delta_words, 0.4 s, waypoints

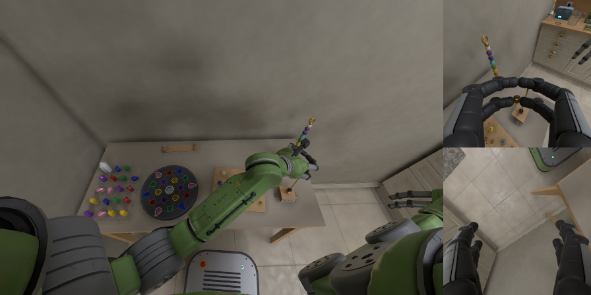R 646 594 158, 0 100 0, -83 0 56, 126, tips 18 -74 147, 18 74 147, -18 74 147, -18 -74 147. L 275 502 313, 71 53 47, 55 0 -83, 0, tips 18 8 131, 18 -5 131, -18 -12 131, -18 12 131. Base. Camera 813, 0 81 58, 100 0 0

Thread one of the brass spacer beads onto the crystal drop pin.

R right 0 L right 17 up 2 near 3 tipaway 0 open 1t500499500i500502499m500503498r500498498 B500500500
